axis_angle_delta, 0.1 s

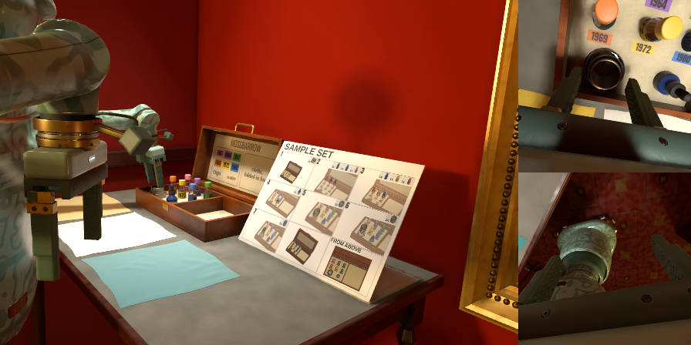R 352 -213 1009, 0 0 -100, 0 -100 0, 110. L 243 672 890, 14 12 -98, 64 -77 0, 55. Base. Camera 557 -681 1200, 2 98 -19, 100 -1 5

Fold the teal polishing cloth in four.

right position: 0.0 0.0 0.0
left position: -0.5 -0.5 3.2; rotation: -0.77 0.47 -0.44 0.1
base: 0.0 0.0 0.0
